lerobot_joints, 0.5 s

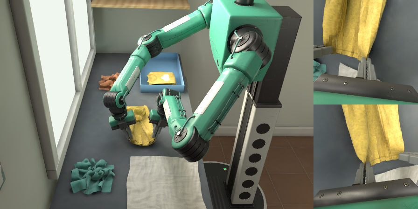R joints 66 -9 -98 54 -92 81 -32, 521 152 840, -30 -1 -95, -95 -10 30, 4. L joints 46 40 -92 123 28 -87 3, 403 143 841, 29 6 -96, -95 -9 -29, 2. Torso joints 757. Base. Camera 460 1300 1782, -4 -83 -55, -100 3 3
{"right_j1.pos": 65.6, "right_j2.pos": -9.3, "right_j3.pos": -97.5, "right_j4.pos": 53.7, "right_j5.pos": -92.2, "right_j6.pos": 81.2, "right_j7.pos": -32.2, "right_grip.pos": 3, "left_j1.pos": 45.7, "left_j2.pos": 40.1, "left_j3.pos": -91.6, "left_j4.pos": 122.9, "left_j5.pos": 27.8, "left_j6.pos": -86.8, "left_j7.pos": 2.8, "left_grip.pos": 2, "t1.pos": 756.6, "forward.pos": 0.0, "left.pos": 0.0, "turn_left.pos": 0.0}

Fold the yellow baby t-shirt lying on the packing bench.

{"right_j1.pos": 68.1, "right_j2.pos": -7.5, "right_j3.pos": -94.9, "right_j4.pos": 58.8, "right_j5.pos": -90.6, "right_j6.pos": 81.5, "right_j7.pos": -30.2, "right_grip.pos": 0, "left_j1.pos": 48.6, "left_j2.pos": 40.6, "left_j3.pos": -89.8, "left_j4.pos": 127.6, "left_j5.pos": 32.2, "left_j6.pos": -94.3, "left_j7.pos": 2.4, "left_grip.pos": 0, "t1.pos": 756.6, "forward.pos": 0.1, "left.pos": 0.0, "turn_left.pos": 0.0}
